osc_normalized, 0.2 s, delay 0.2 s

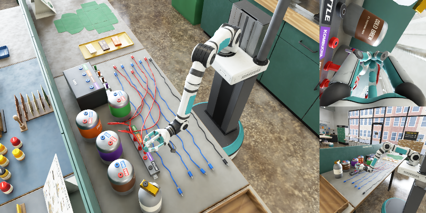R 766 299 131, 98 20 0, 9 -46 88, 7, tips 0 -11 146, 5 -2 144, 8 7 145, -8 9 146, -12 -2 144. Base. Camera 1008 910 1285, -30 -56 -78, -88 47 0

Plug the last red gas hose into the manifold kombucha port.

[0.000, 0.000, 0.000, 0.000, 0.000, 0.000, 0.87, 0.000, 0.000, 0.000, 0.000, 0.000, 0.000, 0.000, 0.000, 0.000, 0.000, 0.000, 0.000, 0.000, 0.000, 0.000, 0.000, 0.000, 0.000]
